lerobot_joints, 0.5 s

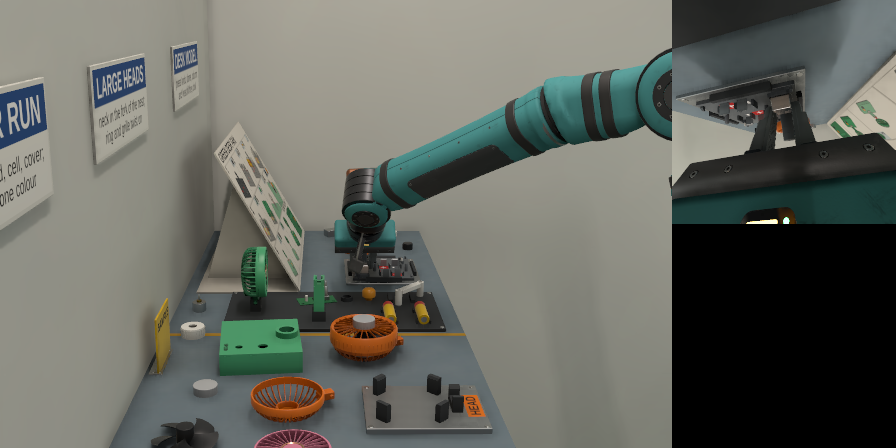R joints 6 11 107 -50 45 83, 802 -198 36, 36 -58 -73, 85 53 -1, 21. Base. Camera 77 1109 509, 50 -83 -26, -86 -52 1
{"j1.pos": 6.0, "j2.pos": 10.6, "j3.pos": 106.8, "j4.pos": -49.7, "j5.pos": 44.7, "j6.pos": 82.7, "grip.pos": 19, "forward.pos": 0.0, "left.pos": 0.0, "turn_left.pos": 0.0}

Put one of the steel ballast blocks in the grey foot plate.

{"j1.pos": 4.4, "j2.pos": 10.6, "j3.pos": 110.1, "j4.pos": -64.3, "j5.pos": 44.2, "j6.pos": 96.1, "grip.pos": 15, "forward.pos": -0.1, "left.pos": 0.1, "turn_left.pos": 0.0}
